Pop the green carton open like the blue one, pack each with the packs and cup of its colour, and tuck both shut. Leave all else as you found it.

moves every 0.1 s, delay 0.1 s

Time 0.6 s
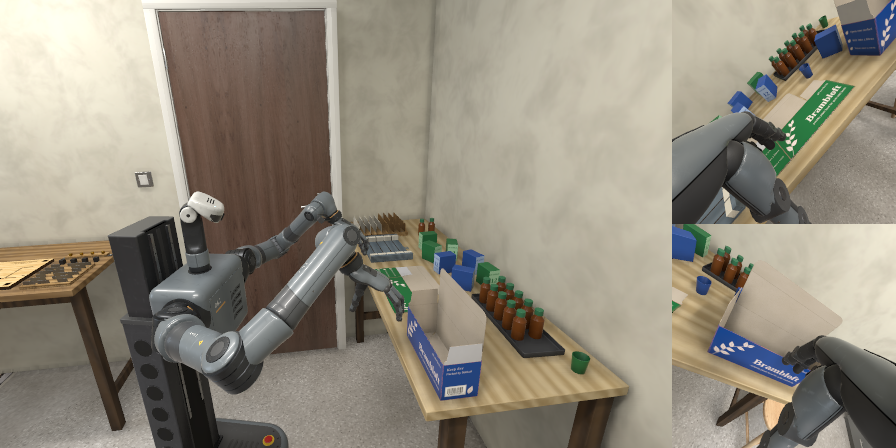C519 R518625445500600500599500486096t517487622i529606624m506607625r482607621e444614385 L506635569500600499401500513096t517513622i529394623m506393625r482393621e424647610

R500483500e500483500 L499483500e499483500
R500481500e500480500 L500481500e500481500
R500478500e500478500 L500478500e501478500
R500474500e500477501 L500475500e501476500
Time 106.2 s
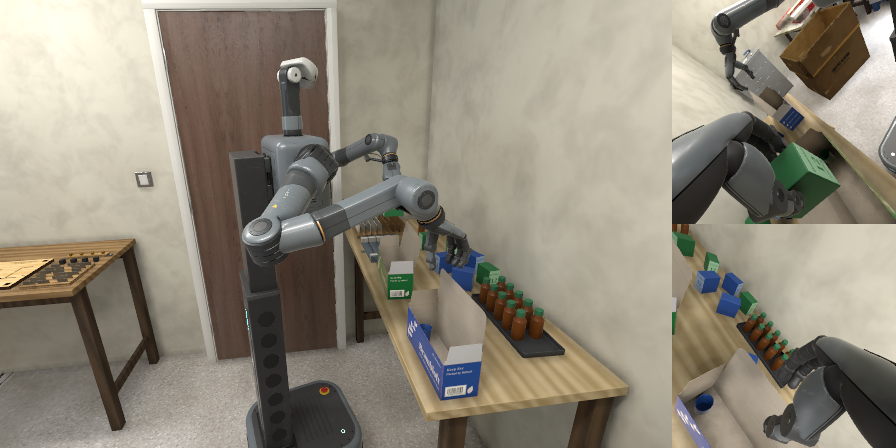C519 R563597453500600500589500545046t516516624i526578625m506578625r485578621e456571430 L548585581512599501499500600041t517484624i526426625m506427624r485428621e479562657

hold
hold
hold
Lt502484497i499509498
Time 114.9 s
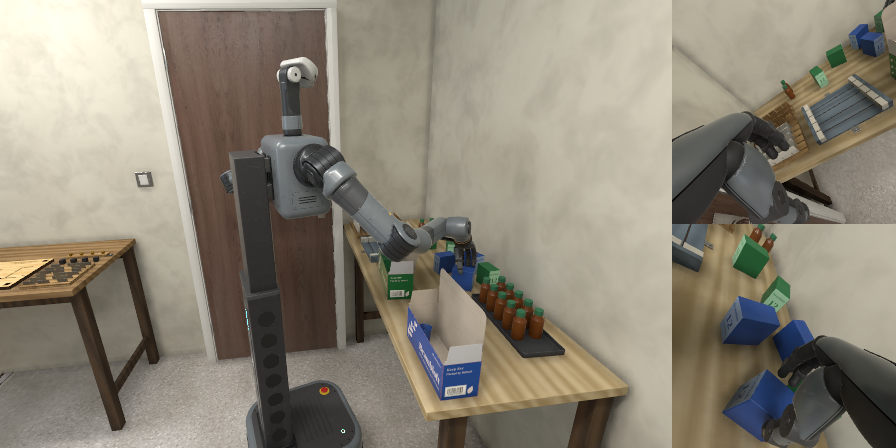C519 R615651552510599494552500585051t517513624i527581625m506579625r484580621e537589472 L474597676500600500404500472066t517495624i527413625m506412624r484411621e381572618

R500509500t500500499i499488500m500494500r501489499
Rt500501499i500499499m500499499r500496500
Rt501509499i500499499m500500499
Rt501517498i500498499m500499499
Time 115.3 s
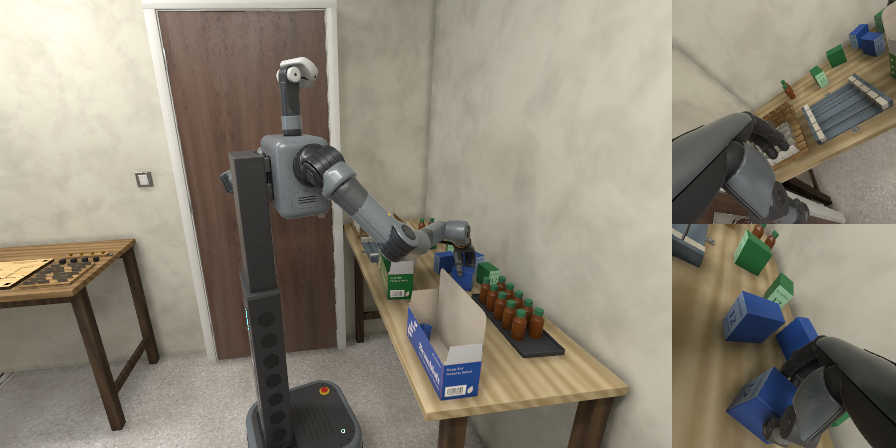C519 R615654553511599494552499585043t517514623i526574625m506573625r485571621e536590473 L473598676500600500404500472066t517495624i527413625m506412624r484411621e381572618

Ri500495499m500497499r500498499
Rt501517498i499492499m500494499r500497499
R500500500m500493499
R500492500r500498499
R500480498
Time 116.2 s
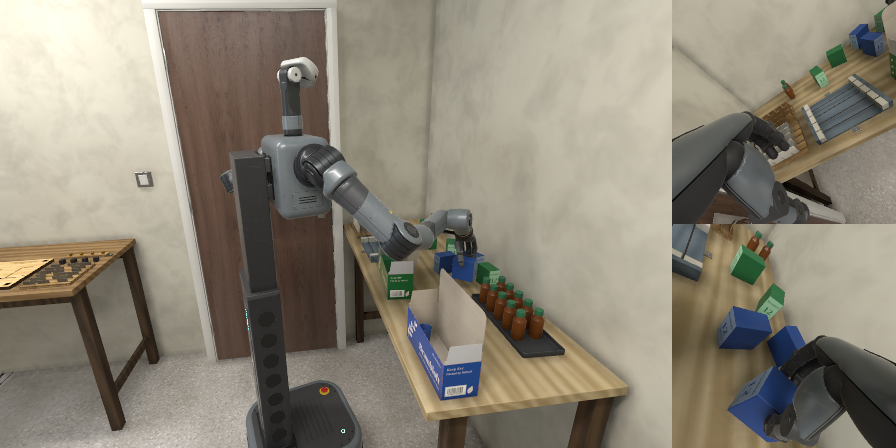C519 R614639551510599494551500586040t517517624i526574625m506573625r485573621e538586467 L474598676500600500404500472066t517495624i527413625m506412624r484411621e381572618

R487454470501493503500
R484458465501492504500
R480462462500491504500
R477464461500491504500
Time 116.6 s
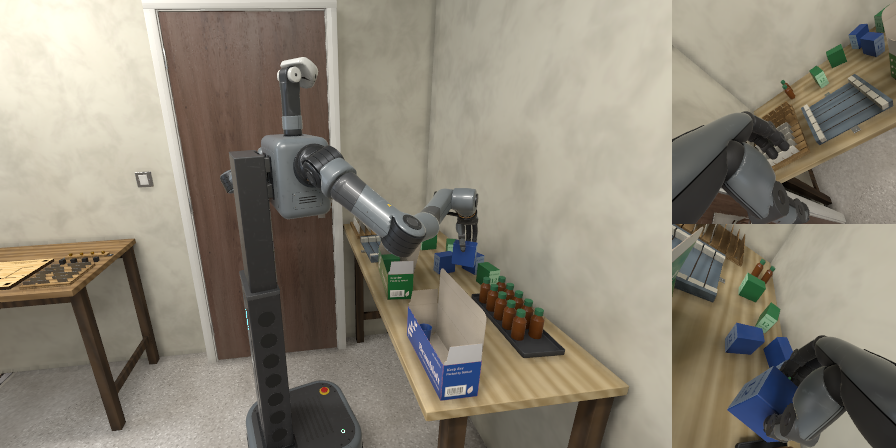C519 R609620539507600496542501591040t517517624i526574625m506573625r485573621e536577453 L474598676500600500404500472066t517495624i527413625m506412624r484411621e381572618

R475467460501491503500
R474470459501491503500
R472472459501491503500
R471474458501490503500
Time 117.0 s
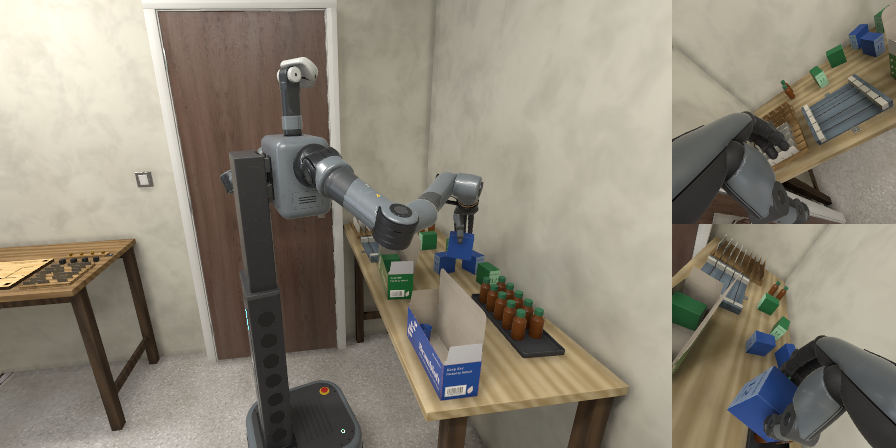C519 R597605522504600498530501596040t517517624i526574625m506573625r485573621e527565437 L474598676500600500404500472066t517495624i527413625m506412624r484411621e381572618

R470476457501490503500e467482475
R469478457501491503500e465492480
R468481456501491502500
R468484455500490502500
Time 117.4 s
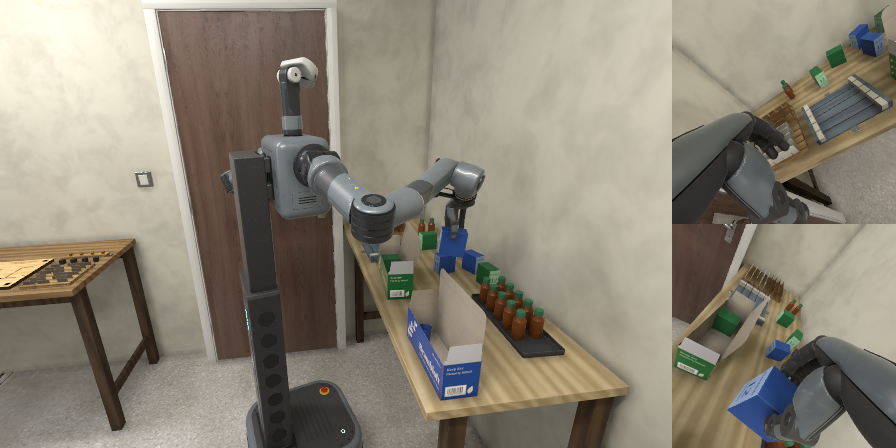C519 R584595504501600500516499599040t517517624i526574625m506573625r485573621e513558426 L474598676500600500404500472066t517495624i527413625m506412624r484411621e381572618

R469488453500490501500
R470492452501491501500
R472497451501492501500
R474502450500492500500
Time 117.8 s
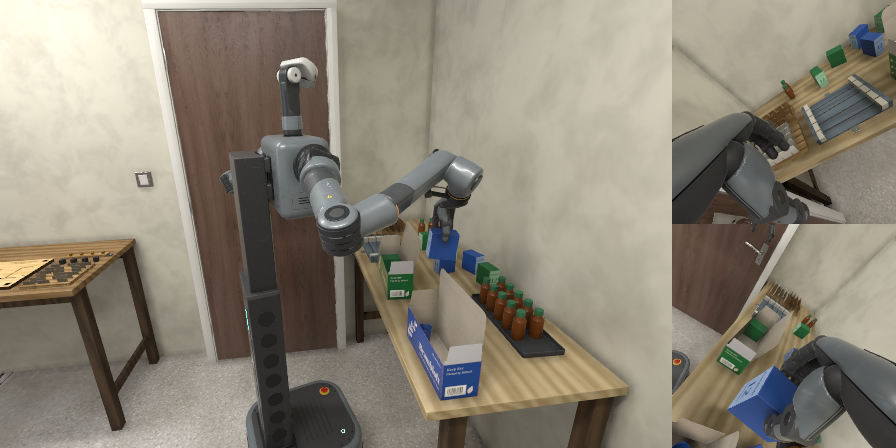C519 R570590485501600502502498600040t517517624i526574625m506573625r485573621e495563423 L474597676500600500404500472066t517495624i527413625m506412624r484411621e381573618

R478509449500493499500
R483516448500494498500
R489523449499495498500
R494529451499496498500
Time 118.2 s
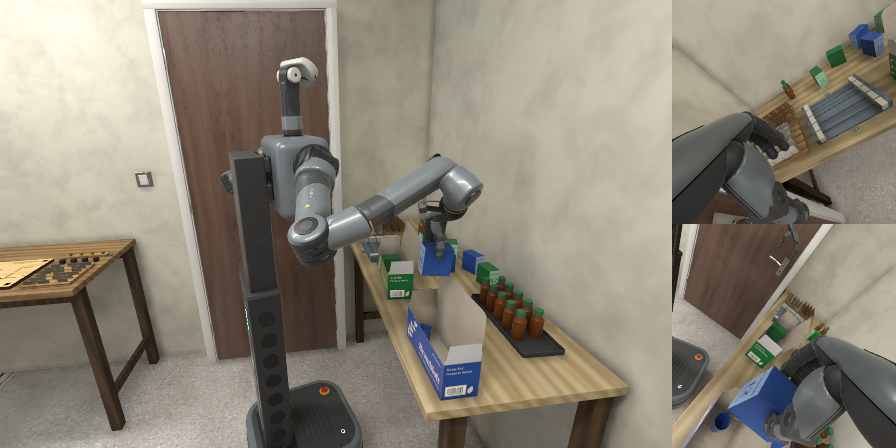C519 R560593463503600503491497600040t517517624i526574625m506573625r485573621e481569424 L474597676500600500404500472066t517495624i527413625m506412624r484411621e381573618

R500534455499497497500r500499500e491503502
R506537458499498497500e497502501
R510539461499500497500
R513539465499500496500
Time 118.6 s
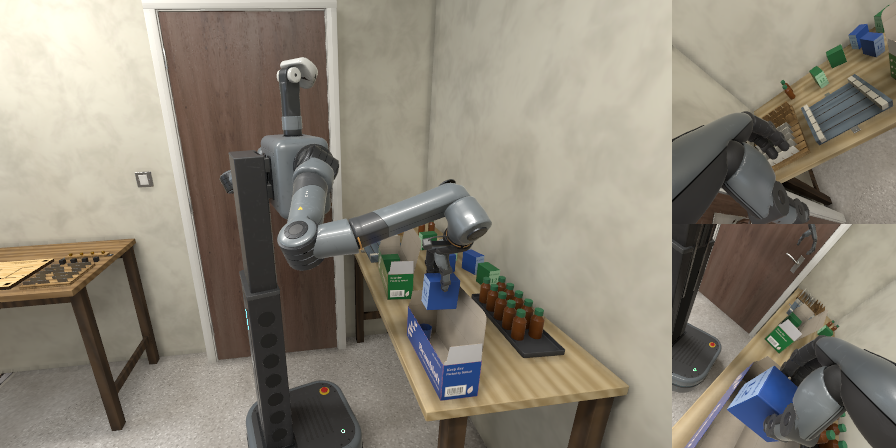C519 R560607443507600503486498599040t517517624i526574625m506573625r485573621e476571425 L474597675500600500404500472066t517495624i527413625m506412624r484411621e381573618

R513534473499500497500
R512526481499500498500
R507514490
R502504497
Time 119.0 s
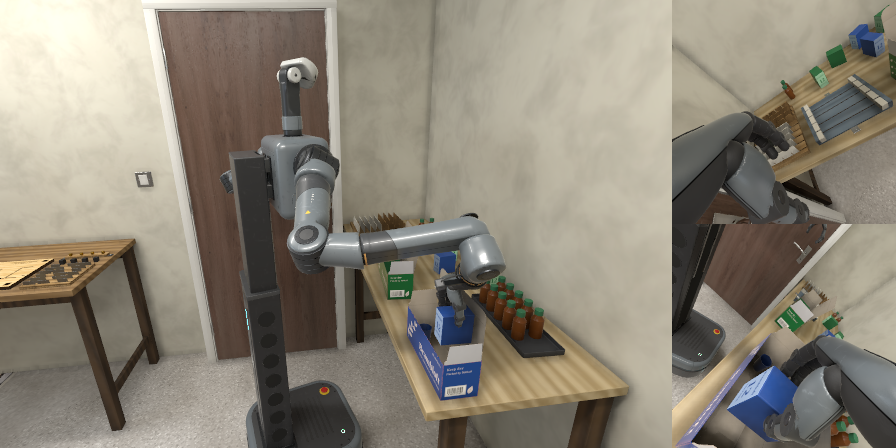C519 R565622431511599502486499599040t517517624i526574625m506573625r485573621e481574426 L474597675500600500404500472066t517495624i527413625m506412624r484411621e381573618

hold
hold
hold
hold
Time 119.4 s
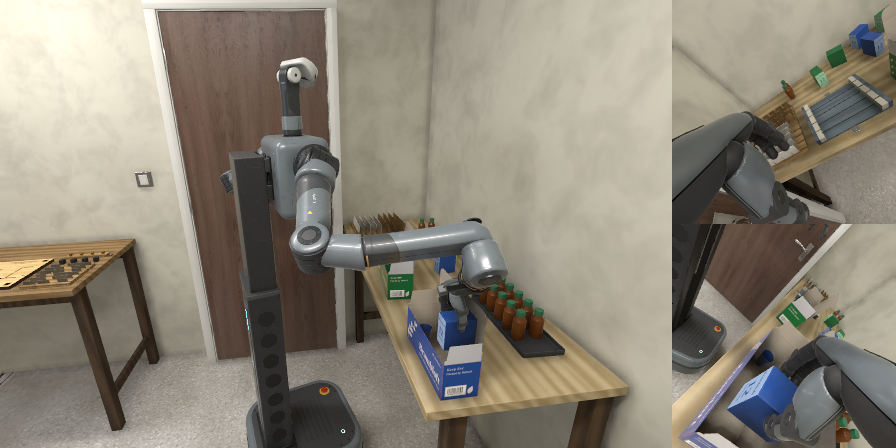C519 R566623430512599502486500599040t517517624i526574625m506573625r485573621e482574426 L474597676500600500404500472066t517495624i527413625m506412624r484411621e381573618

R499511502499498500500
R498523503499496501500
R498530503
R500532502
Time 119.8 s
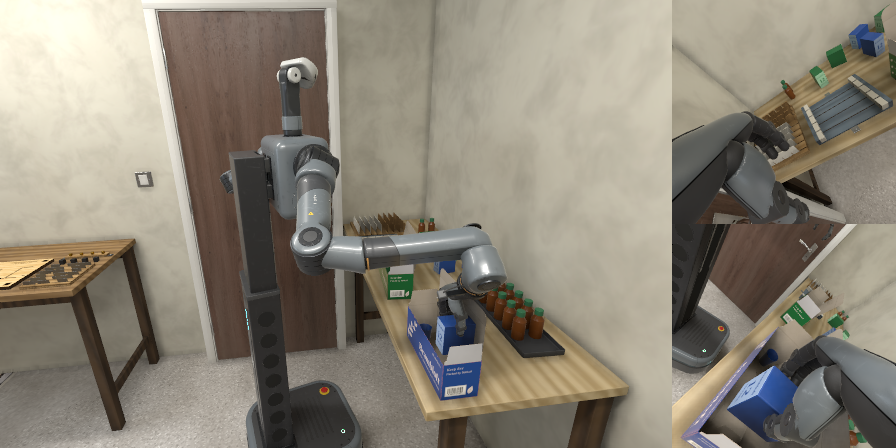C519 R565628431511599501484501599040t517517624i526574625m506573625r485573621e483575427 L474597675500600500404500472066t517495624i527413625m506412624r484411621e381573618

R500533500
R500532500
R499531500
R499528501
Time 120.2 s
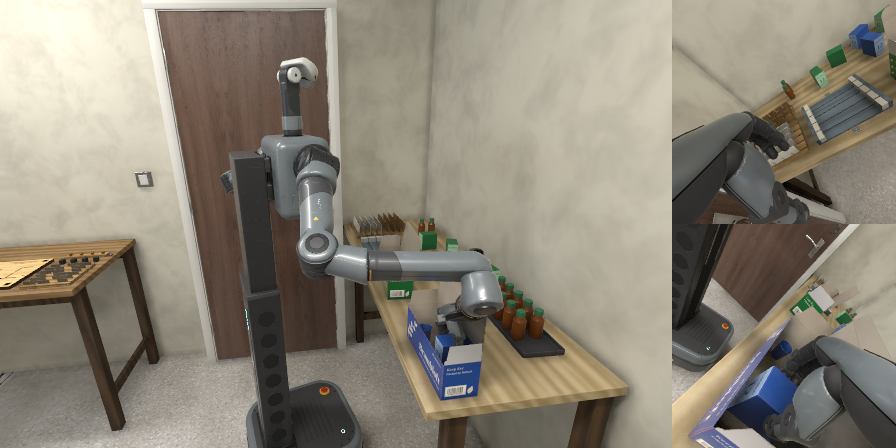C519 R565643431511599501483500599040t517517624i526574625m506573625r485573621e485580429 L474597675500600500404500472066t517495624i527413625m506412624r484411621e381573618

R499521501
R500513501
R500506500
hold
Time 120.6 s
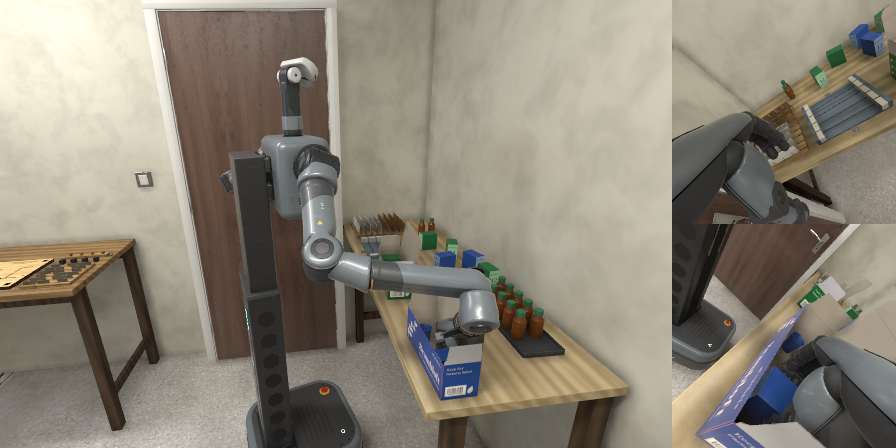C519 R565652431511599501483500599040t517517624i526574625m506573625r485573621e487583431 L474597676500600500404500472066t517495624i527413625m506412624r484411621e381573618

hold
hold
Rt501512498i500494499m500495498
R500501499t500504500i500498500m500498500r500499500
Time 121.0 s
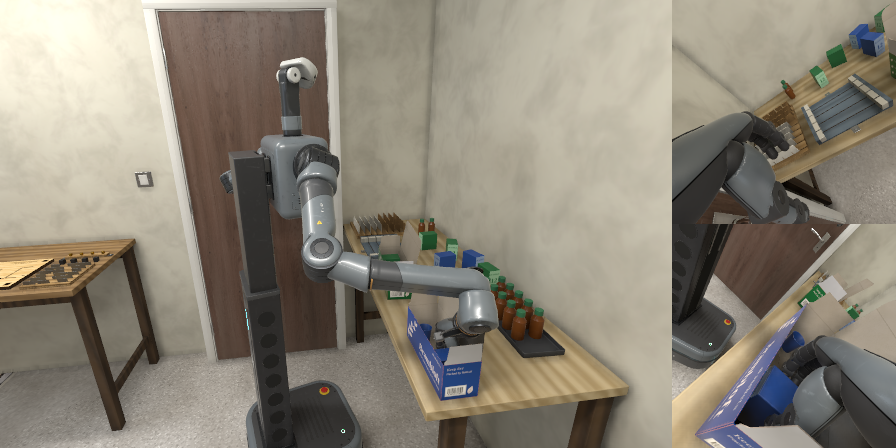C519 R565652431511599501483501599040t517517624i526574625m506573625r485573621e486583431 L473598676500600500404500472066t517495624i527413625m506412624r484411621e381573618

R500493499t500499500i500501500m500501500r500501500
R500484499t500499500i500501500m500501500r500502500e497491494
R501473499t500499500i500502500m500502500r500502500
R499465500t500498500i500502500m500502500r500503500
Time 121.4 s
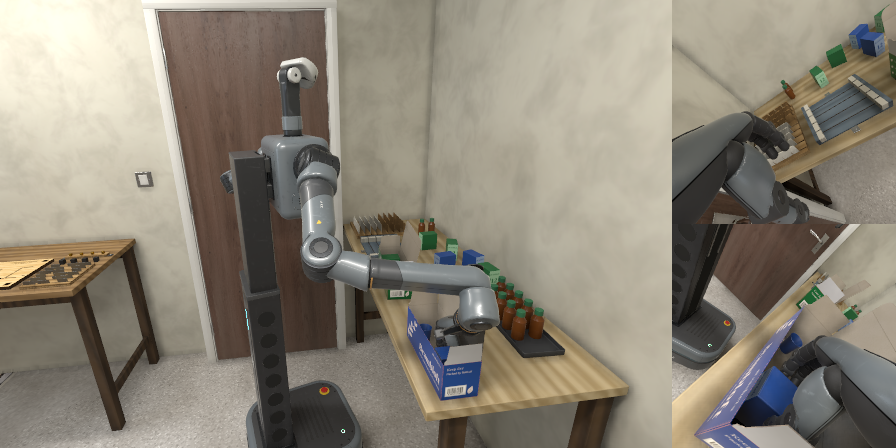C519 R565649431511599501483501599044t517514624i526575625m506575625r485574621e486581430 L474597675500600500404500472066t517495624i527413625m506412624r484411621e381572618

R496459503500497500500t500495500i501506500m500507500r499507500
R494455505501494501500t500491500i501511500m500512500r499512500
R495453509501492502500t500487500i501514500m500515500r499515500
R497452514501490502500i501511500m500512500r499512500e502477488
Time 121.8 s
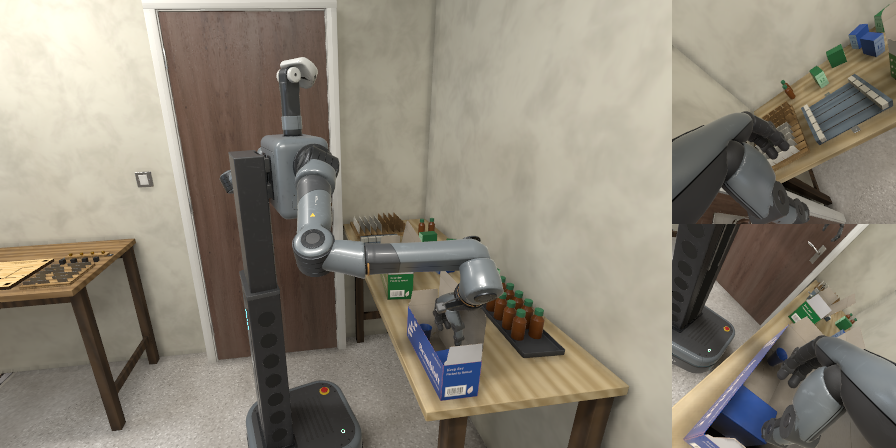C519 R564632432511599502479500598056t517510624i527582625m506582625r484582621e483576427 L473597676500600500404500472066t517495624i527413625m506412624r484411621e381572618

R503454519502489502500e510469486
R509457524502488502500e519464487
R518463530502489502500e528472493
R525472535502490501500e536483500
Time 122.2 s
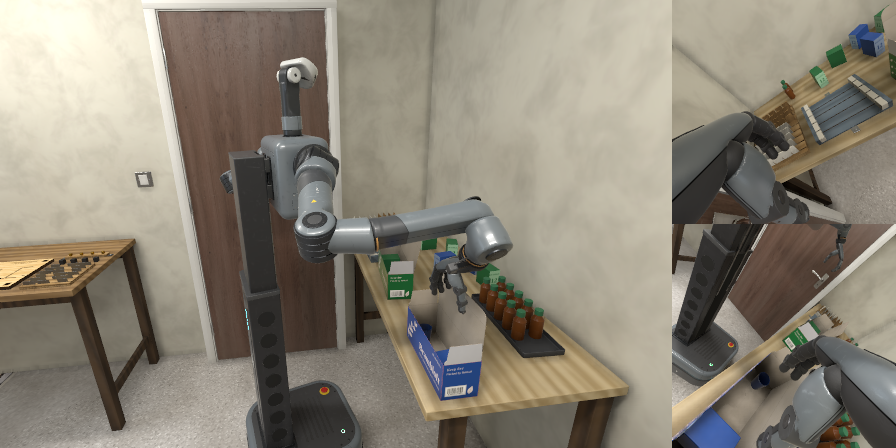C519 R565612440508600505463498593077t516500624i528593625m506594625r483593621e486563422 L473597675500600500404500472066t517495624i527413625m506412624r484411621e381573619

R531484536502490501500t500501500
R534495537501491500500
R535507536501492499500
R533516536501492499500
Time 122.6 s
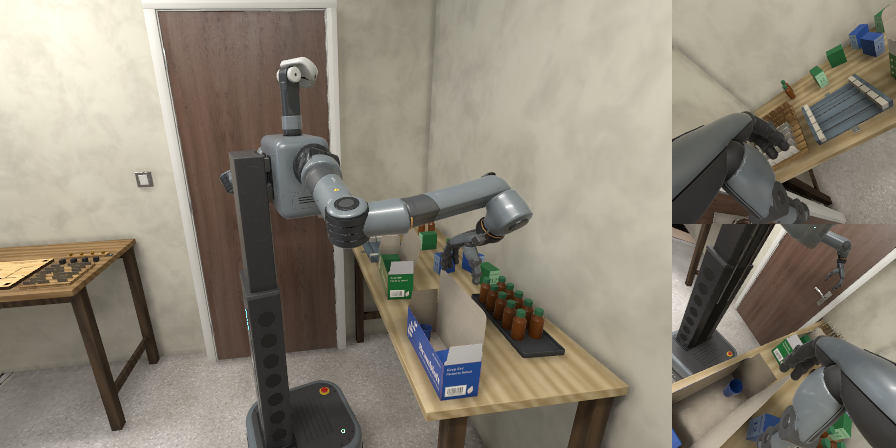C519 R578604456505600508450496586077t516500624i528593625m506594625r483594621e504558423 L474597676500600500404500472066t517495624i527413625m506412624r484411621e381572618

R530525533500492498500
R526533531500493498500
R520540528500493498500
R514545524500493497500
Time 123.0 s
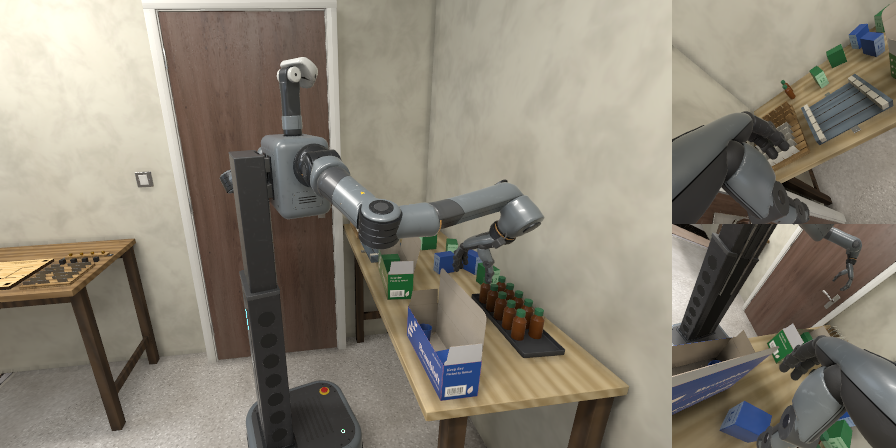C519 R591614470505600508440496580077t517500624i528593625m506594625r483594621e521564432 L474597676500600500404500472066t517495624i527413625m506412624r484411621e381572618

R507549520500492497500
R500549516500492497500
R496542510500494497500
R495532505500496498500
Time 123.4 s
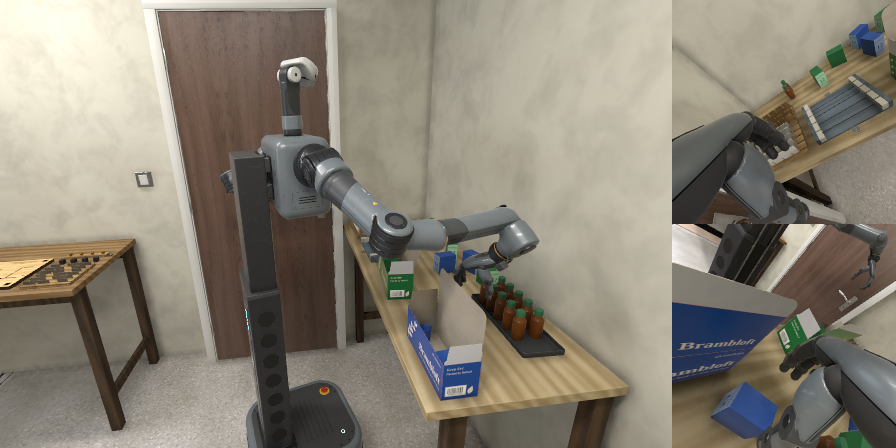C519 R595634478507599509431499573077t516500624i528593625m506594625r483594621e527574441 L474597676500600500404500472066t517495624i527413625m506412624r484411621e381572618

R497518502
R499506501500499500500
hold
hold
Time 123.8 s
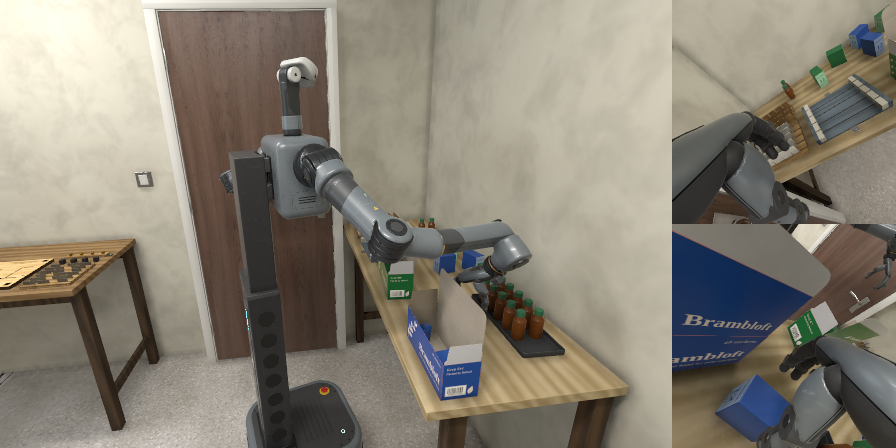C519 R594643480508599509428500570077t517500624i528593625m506594625r483594621e527577444 L474597675500600500404500472066t517495624i527413625m506412624r484411621e381572618

R499507499500501500500t500502500i500499500m500498500r500498500
R498515499500503500500t500508500i499493500m500492500r501492500
R498518500t500511500i499490500m500489500r501489500
R499516500t500511500i499490500m500489500r501489500
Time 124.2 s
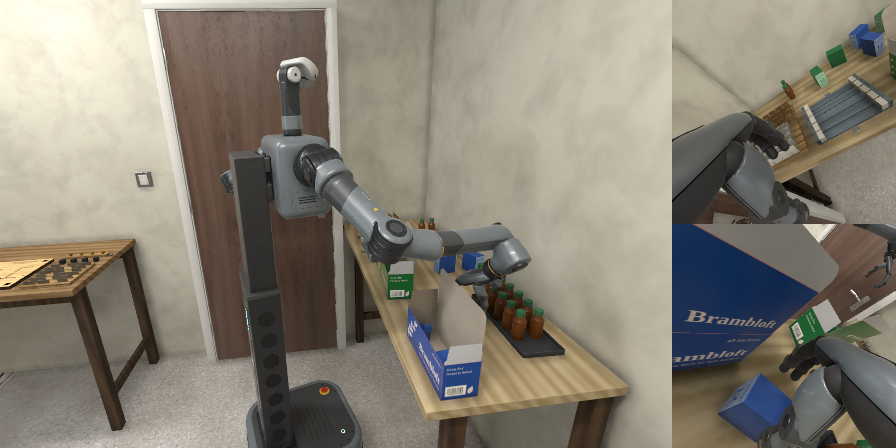C519 R594646479508599509430499571071t517503624i528590625m506591625r483591621e526578444 L474598676500600500404500472066t517495624i527413625m506412624r484411621e381572618

R499514500t500510500i499490500m500488500r501488500
R499513500t500510500i499489500m500487500r501488500
R500508500t500509500i499488500m500487500r501488500
R500503500t500499500i500500499m500500499r500499500
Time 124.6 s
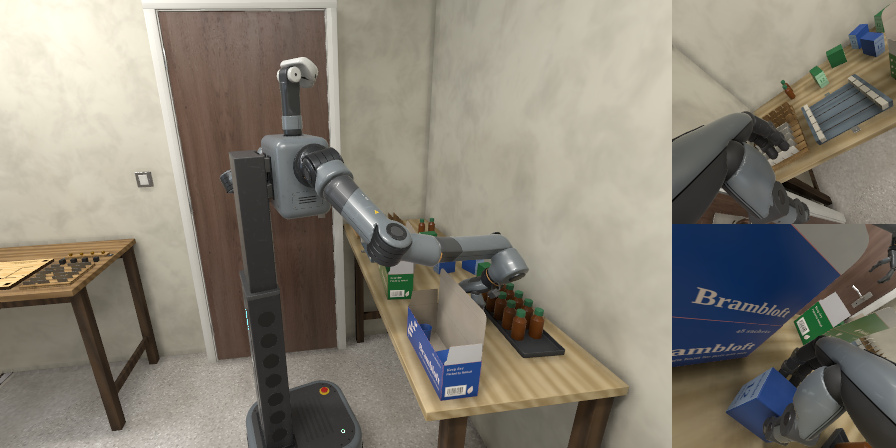C519 R593653479508599509430499572044t516515624i526577625m506575625r485575621e527581446 L474597676500600500404500472066t517495624i527413625m506412624r484411621e381572618

Rt501506499i500500499m500501498r500498499
Rt501513498i500497499m500500498
Rt501515498i500494499m500498499
Rt501516497i499490498m500494499
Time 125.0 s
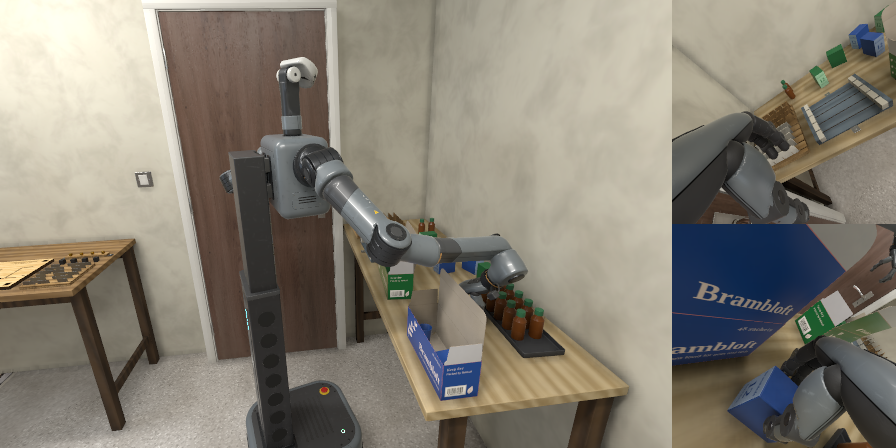C519 R593654479509599509430500571042t517516624i526575625m506575624r485573621e527581446 L474598676500600500404500472066t517495624i527413625m506412624r484411621e381572618

R500499500m500493499r500498500
R500490500
R501479499e499490490
R503463497r500497499e499483485
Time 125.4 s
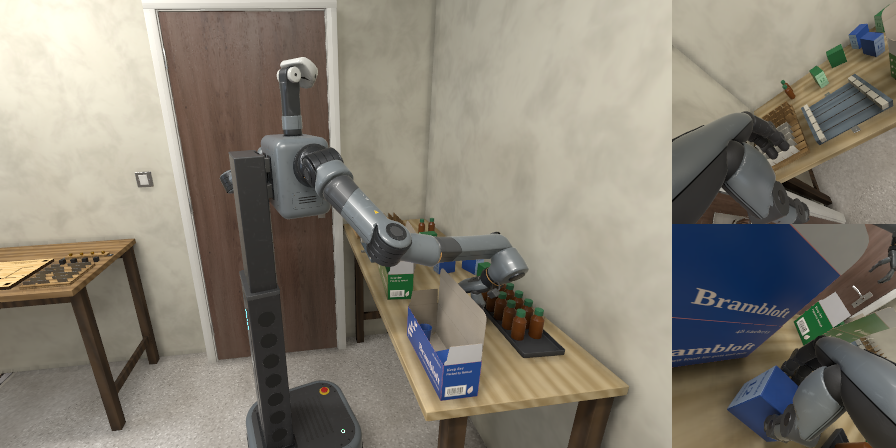C519 R593651479509599509430500571040t517517623i526574624m506574624r485573621e526580446 L474598676500600500404500472066t517495624i527413625m506412624r484411621e381572618

R503450495501501500500
R503445492502502500500
R502445489502502500500
R500446487502502500500
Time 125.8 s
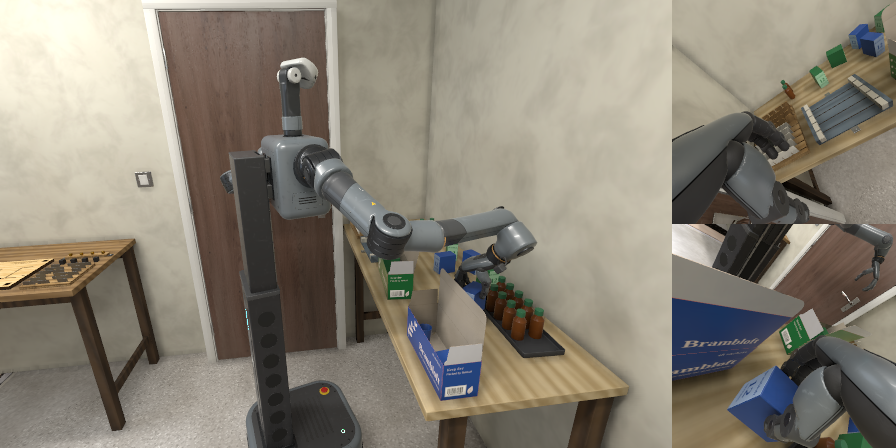C519 R594630477509599510431499573040t517517623i526574624m506573624r485573621e525572439 L474597676500600500404500472066t517495624i527413625m506412624r484411621e381573619

R497446485502503500500
R493448483502504501500
R488449481502505501500
R482452479503507501500
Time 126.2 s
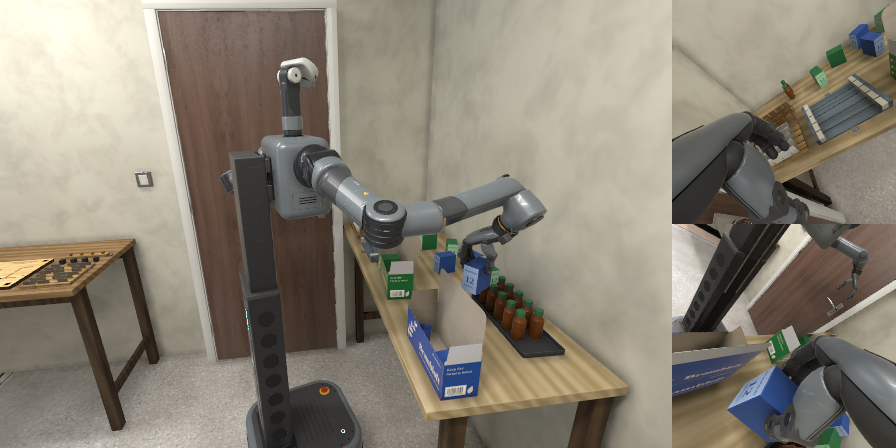C519 R592606470510599513435497576040t517517623i526574624m506573624r485573621e522563432 L474597676500600500404500472066t517495624i527413625m506412624r484411621e381573619

R477455476503509501500
R470462473502511501500
R464470472501512501500e456495483
R459483470501514502500e448498485
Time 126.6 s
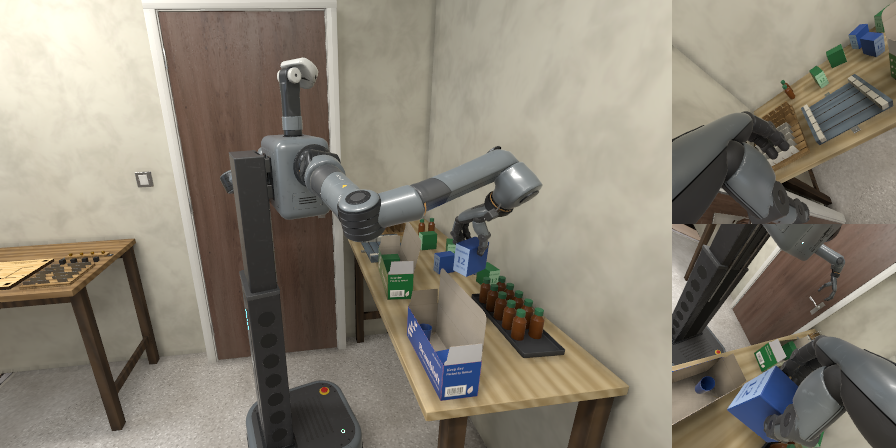C519 R581588460512598514447494584040t517517623i526574624m506573624r485573621e508555424 L474598676500600500404500472066t517495624i527413625m506412624r484411621e381573619

R456496470500516502500e443506490
R457514472499517502500e443517497
R463530476499517502500e447518502
R474542482498515502500
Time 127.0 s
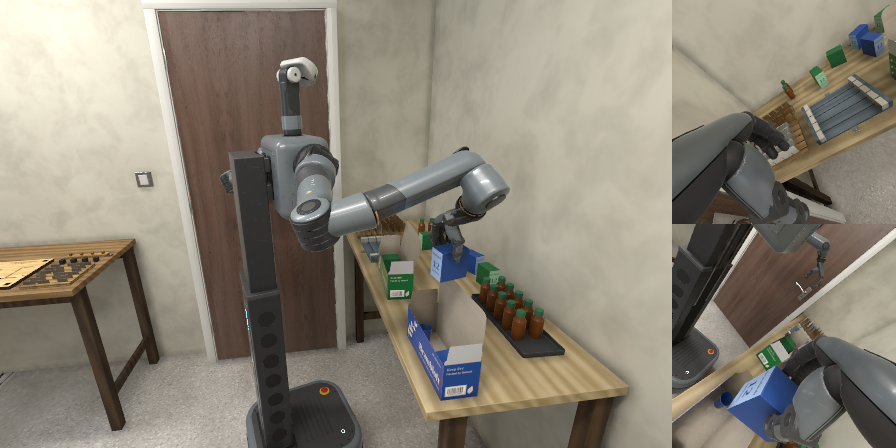C519 R562589448513599511468493594040t517517623i526574624m506573624r485573621e485558420 L473597675500600500404500472066t517495624i527413625m506412624r484411621e381572618

R485549487497512502500
R499553493496509501500e488519508
R509553498496506501500
R514544502497504500500
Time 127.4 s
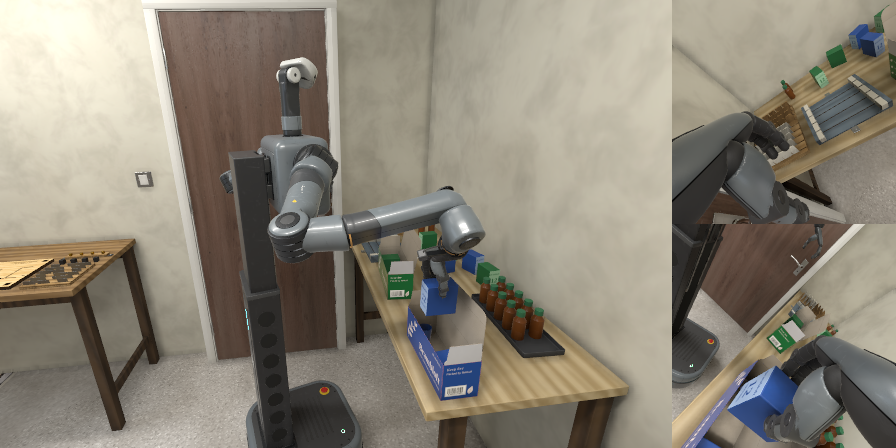C519 R558611443512599505485497599040t517517623i526574624m506573624r485573621e472565423 L473597675500600500404500472066t517495624i527413625m506412624r484411621e381573619

R513532503497502500500
R508516502
R502504501
hold
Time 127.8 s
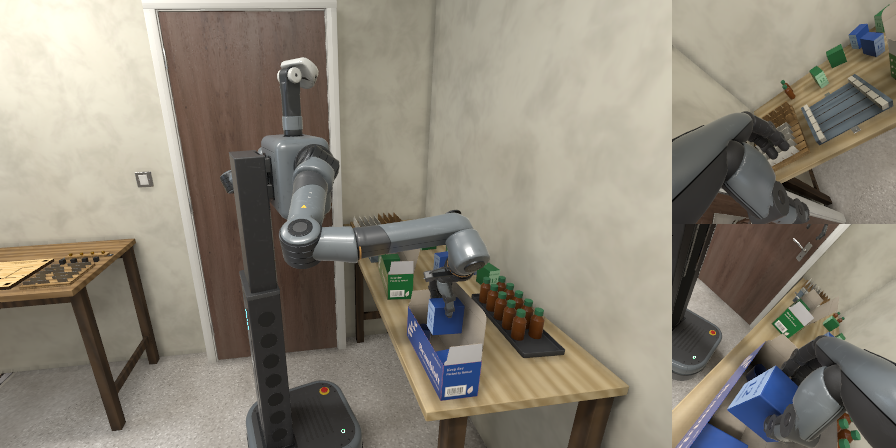C519 R563623444512599501487500599040t517517623i526574624m506573624r485573621e476569424 L474597675500600500404500472066t517495624i527413625m506412624r484411621e381573618

R499499500
hold
hold
R501512501501498499500
R501525501501496498500t501516498m500496500r500499500
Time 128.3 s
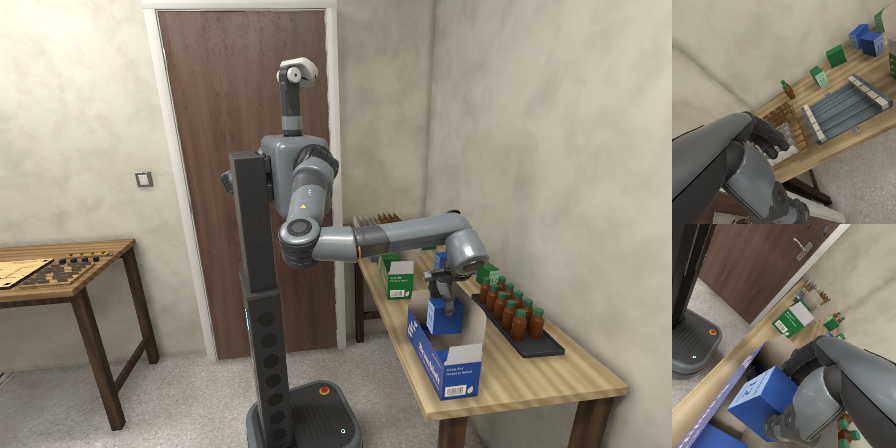C519 R562623444512599501487500599040t517517623i526574624m506573624r485573621e476570424 L474597675500600500404500472066t517495624i527413625m506412624r484411621e381573618

R501532501
R501533500
R500532496
R501527492
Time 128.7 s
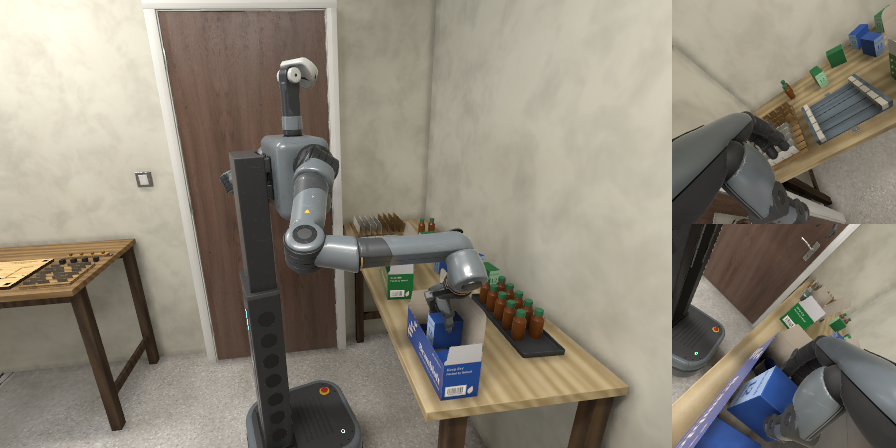C519 R563636444513599503484499599040t517517624i526574624m506574625r485573621e478574426 L474597675500600500404500472066t517495624i527413625m506412624r484411621e381573618

R502516486
R503505481e507497498
R503500480
R502499481
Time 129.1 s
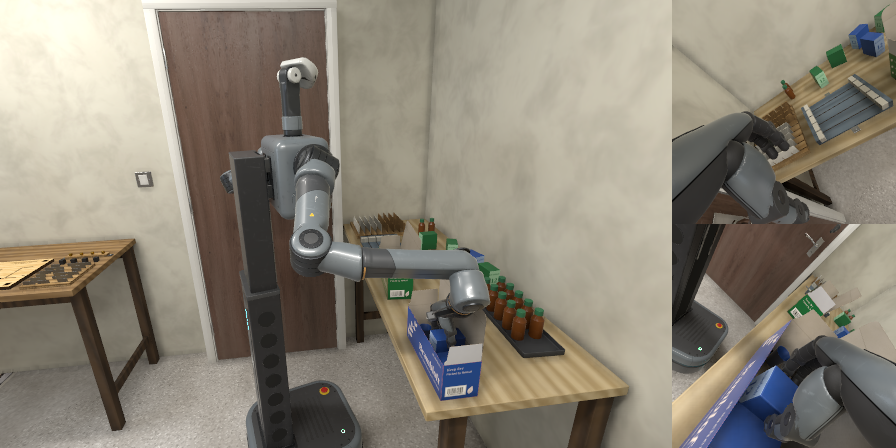C519 R564644438514599503484499599040t517517624i526574624m506574625r485573621e481576427 L474598676500600500404500472066t517495624i527413625m506412624r484411621e381573618

R501500488
R500500497
R499498507
R498499515
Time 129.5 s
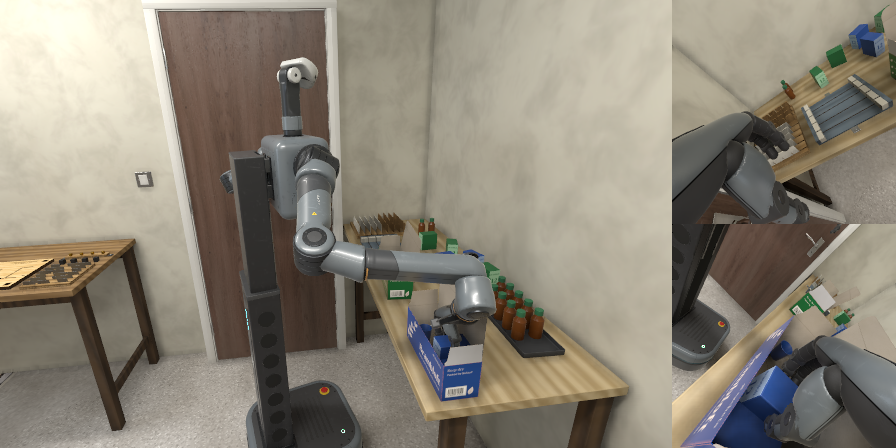C519 R564644433514599503484499599040t517517624i526574624m506574625r485573621e482575427 L474597675500600500404500472066t517495624i527413625m506412624r484411621e381573618

R497504517
R497510515
R499515509
R500517503
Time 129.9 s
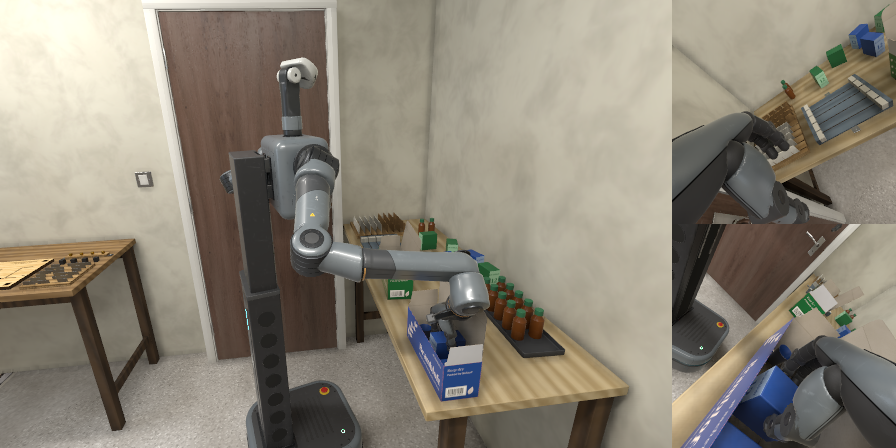C519 R563646439513599502484500599040t517517624i526574624m506574625r485573621e480576427 L474597676500600500404500472066t517495624i527413625m506412624r484411621e381573619

R500516500
R500512500
R500506500
hold
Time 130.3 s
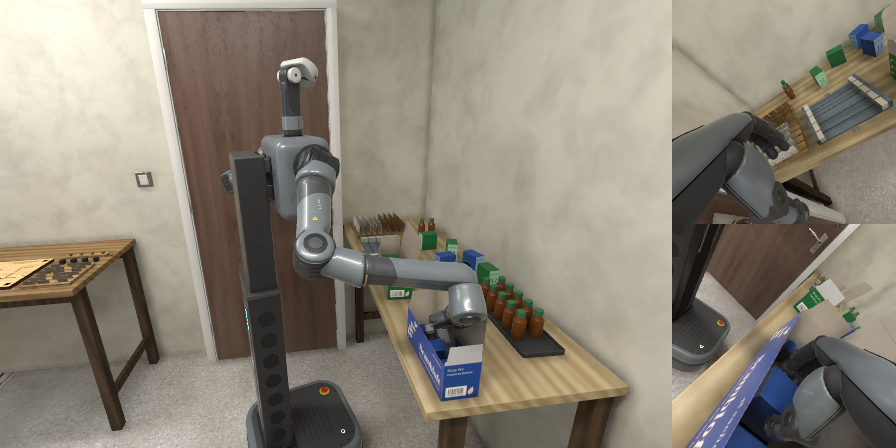C519 R564653440513599503484499599040t517517624i526574624m506574625r485573621e482579429 L474597675500600500404500472066t517495624i527413625m506412624r484411621e381573619

R499500500
hold
hold
hold
R500500500t500508499i500496499m500497499r500499500
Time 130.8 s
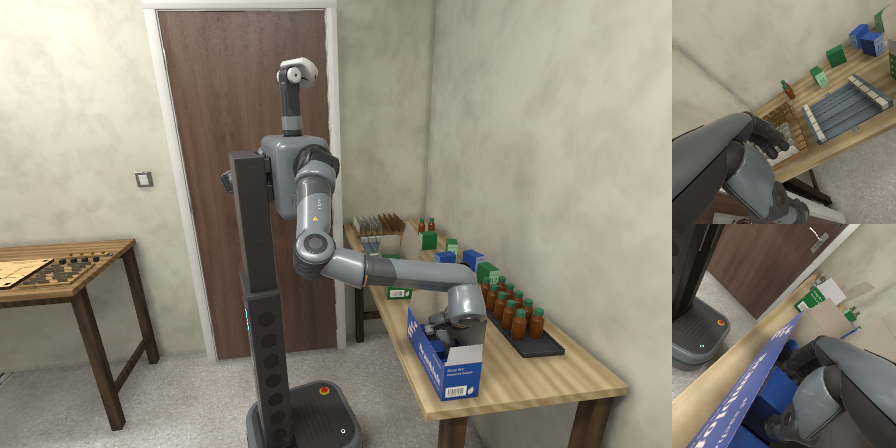C519 R564653440514599503484500599040t516517624i526574624m506574625r485573621e482579429 L474597676500600500404500472066t517495624i527413625m506412624r484411621e381573618

R500498500t500499500i500499500m500499500r500499500
R500490500i500501500m500501500r500501500
R500480500t500499500i500502500m500502500r500502500
R500471499t500499500i500503500m500503500r500503500
R499464501t500498500i500503500m500503500r500503500
